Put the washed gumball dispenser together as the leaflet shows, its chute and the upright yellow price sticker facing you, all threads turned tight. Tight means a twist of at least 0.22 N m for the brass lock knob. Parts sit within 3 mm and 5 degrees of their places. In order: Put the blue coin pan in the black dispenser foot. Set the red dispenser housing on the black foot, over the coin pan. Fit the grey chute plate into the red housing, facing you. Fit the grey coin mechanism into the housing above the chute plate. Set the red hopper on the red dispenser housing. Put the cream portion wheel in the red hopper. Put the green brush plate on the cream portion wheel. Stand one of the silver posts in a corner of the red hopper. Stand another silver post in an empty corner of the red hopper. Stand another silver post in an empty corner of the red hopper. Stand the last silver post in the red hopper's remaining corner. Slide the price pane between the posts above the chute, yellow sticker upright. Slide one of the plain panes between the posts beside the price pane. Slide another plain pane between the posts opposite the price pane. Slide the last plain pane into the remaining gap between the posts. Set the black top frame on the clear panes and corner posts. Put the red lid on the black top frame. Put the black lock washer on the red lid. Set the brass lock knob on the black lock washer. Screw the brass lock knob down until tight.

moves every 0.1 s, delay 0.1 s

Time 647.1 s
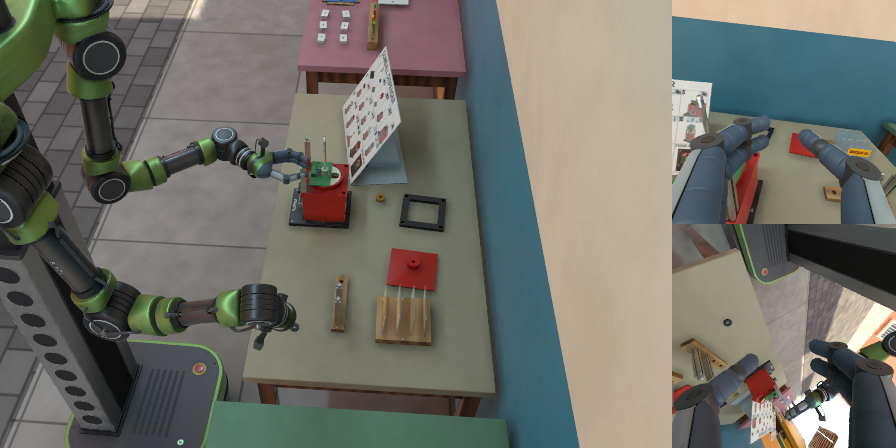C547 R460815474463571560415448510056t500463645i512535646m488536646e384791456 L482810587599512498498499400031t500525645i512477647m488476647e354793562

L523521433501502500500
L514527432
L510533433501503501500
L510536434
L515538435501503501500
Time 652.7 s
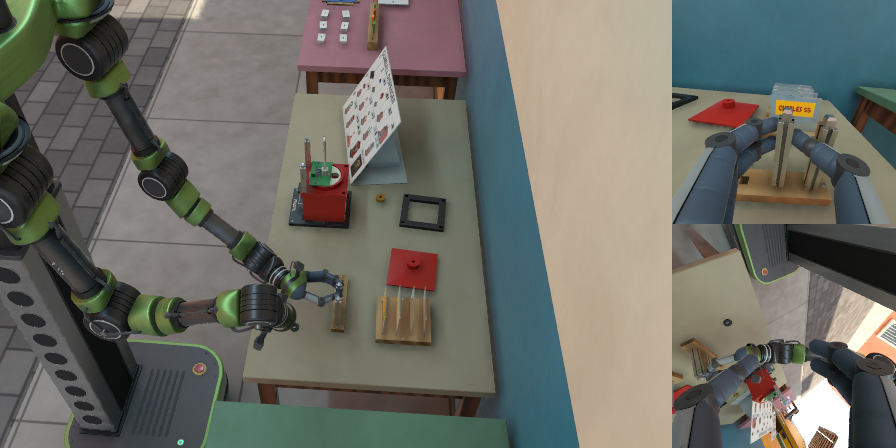C547 R460815474463571560415448510056t500463645i512535646m488536646e383791456 L504858520599514492492501400009t500514644i512488646m488487647e391791563

L502462506516508489500
L505455510523512485500
L508454514527514481500
L512456518529516480500
L514460522530516480500
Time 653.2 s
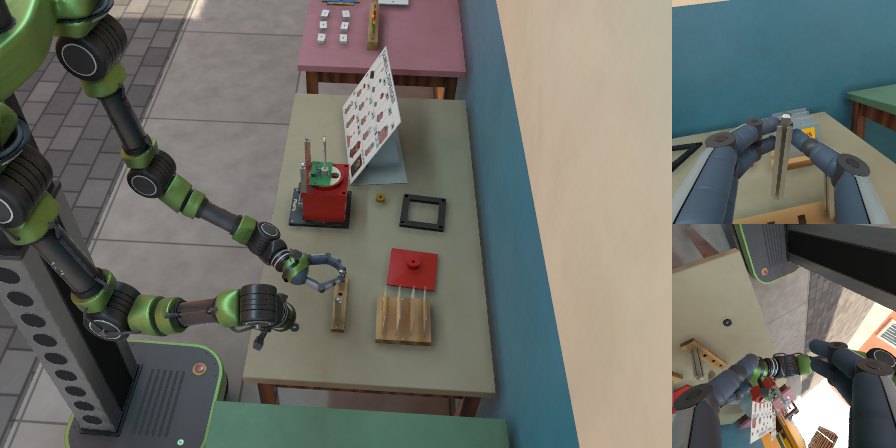C547 R460815474463571560415448510056t500463645i512535646m488536646e383791456 L506843523598500480481528406009t500513644i512488646m488487646e383793567

L516463525530517480500
L518466528530517480500
L518469530530517480500
L519472532530518481500
L519473533530518481500
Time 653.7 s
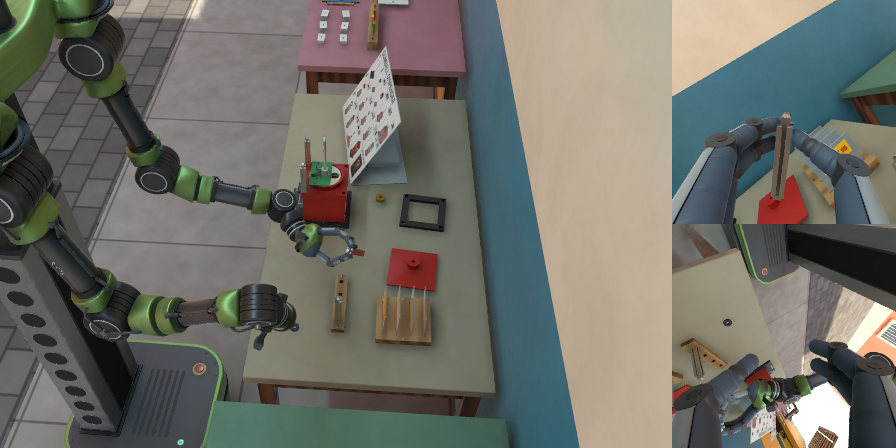C547 R460815474464571560415448510056t500463645i512535646m488536646e384791456 L513829532589487455475568431009t500513644i512488646m488488646e386793570

L519475535530518481500
L518476535529519481500
L516478534529519482500
L514479533529520483500
L513481532530520483500
